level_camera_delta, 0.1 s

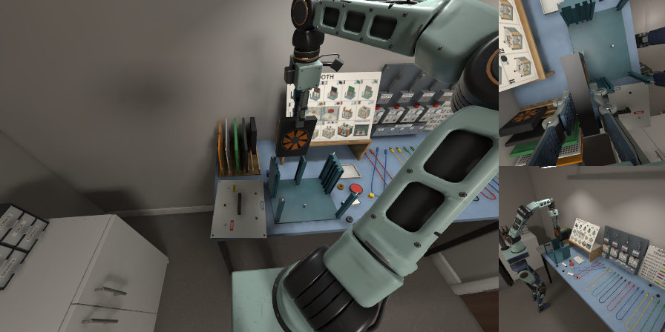R 164 347 518, 10 99 1, 9 0 -100, 24. Base. Head -5 49. Camera 728, 0 75 66, 100 0 0

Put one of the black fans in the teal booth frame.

R500516501500501500476 B500500500 E501499
